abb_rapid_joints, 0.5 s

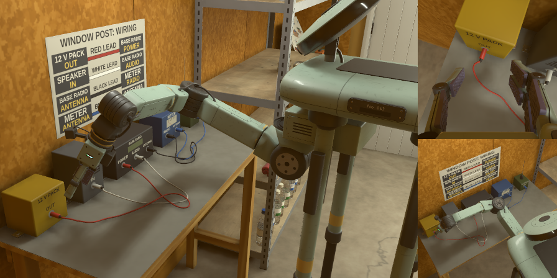R joints -6 110 -79 93 -97 91 72, 621 478 983, 44 23 -87, 47 -88 0, 72. Torso joints 575. Base. Camera -191 1105 1531, 50 -77 -39, -83 -55 3
MoveAbsJ [-5.9,110.4,-79.0,92.5,-97.4,90.6,71.8], vmax, fine, tool0;
g_MoveTo 72.5;
Set_torso [574.5];
Set_base [0.0,0.0,0.0];

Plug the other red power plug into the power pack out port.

MoveAbsJ [14.8,103.7,-70.2,123.5,-115.2,76.0,67.4], vmax, fine, tool0;
g_MoveTo 72.3;
